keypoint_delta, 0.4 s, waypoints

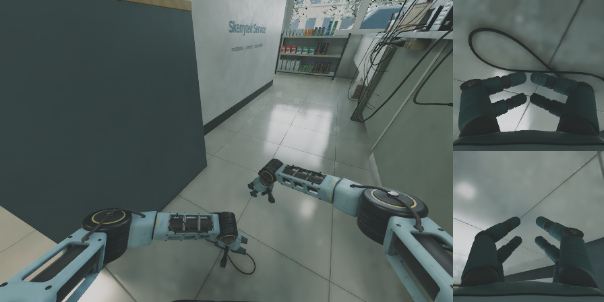R 153 608 486, -8 94 33, -97 0 -24, 23, tips 19 -20 131, 19 19 131, -19 19 131, -19 -19 131. L 22 694 276, 10 98 14, -96 6 27, 4, tips 19 10 109, 19 -10 109, -19 -10 109, -19 10 109. Base. Camera 739, 0 60 80, 100 0 0

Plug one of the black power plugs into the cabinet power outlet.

R500500500504500501495500499t500500500i500500500m500500500r500500500 L436492556481502471490502498t500500499i500500500m500499500r500501500 B500500500
